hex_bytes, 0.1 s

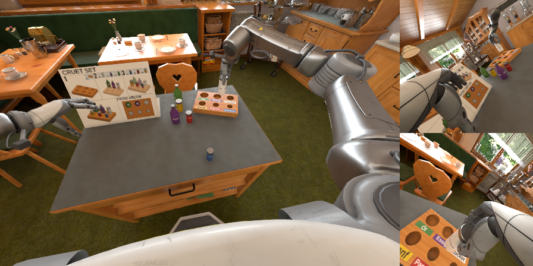R 128 389 675, 0 100 -1, 10 1 100, 38, tips 14 23 134, 25 77 135, 6 77 136, -11 71 131. L -437 381 357, 18 90 39, -38 43 -82, 104, tips 9 10 133, 25 -113 134, 6 -113 135, -11 -113 131. Base. Camera 1385, 0 79 62, 100 0 0

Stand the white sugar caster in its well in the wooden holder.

7838578477FC802812C85800800800800800800800800800800800800800800800800800800000800800800800800800800800800800800800800800800
